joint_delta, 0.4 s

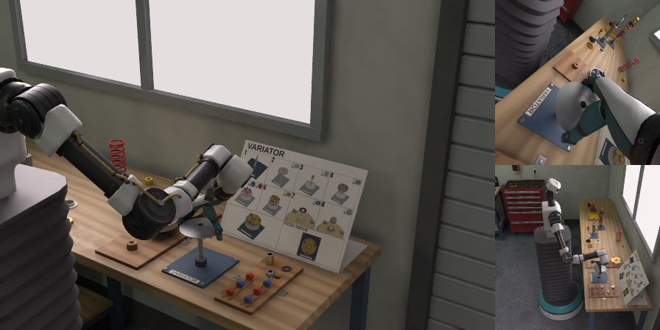R joints 7 46 92 83 -94 -81, 370 -378 119, 0 0 -100, 6 100 0, 96, tips 15 -11 122, 21 116 118, 4 115 120, -12 111 118, -28 108 99. Torso joints 439. Base. Camera -1043 -1230 1028, 82 41 -40, 45 -89 0

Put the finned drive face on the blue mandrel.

R511448432443504440500t500518504i499491503m501494501r500496502l500500500 B500500500
